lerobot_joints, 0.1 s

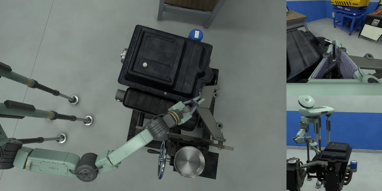R joints -40 80 -60 57 -117 39 2, 513 831 1013, 1 94 -34, 100 -2 0, 4. Torso joints 617. Camera 476 552 1885, -14 9 -99, 56 83 0
{"j1.pos": -40.4, "j2.pos": 80.5, "j3.pos": -59.6, "j4.pos": 56.8, "j5.pos": -117.4, "j6.pos": 39.0, "j7.pos": 1.7, "grip.pos": 3, "t1.pos": 617.1}

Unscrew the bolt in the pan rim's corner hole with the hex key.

{"j1.pos": -40.3, "j2.pos": 80.2, "j3.pos": -59.4, "j4.pos": 56.5, "j5.pos": -115.8, "j6.pos": 38.8, "j7.pos": -0.4, "grip.pos": 0, "t1.pos": 617.0}
